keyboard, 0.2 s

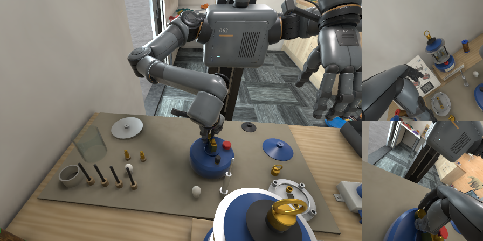R 90 471 449, 0 100 0, 49 0 87, 22, tips 16 25 124, 25 64 125, 6 63 125, -13 40 66. L 284 222 328, 0 100 0, 8 0 100, 96, tips 17 13 122, 29 -106 123, 6 -107 125, -18 -107 121. Base. Camera 562, -1 66 75, 100 2 0

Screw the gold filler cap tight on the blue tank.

R> x17 thumb 2 16 -5 index 0 -5 -3 middle 0 -4 -3 ring 0 0 -3
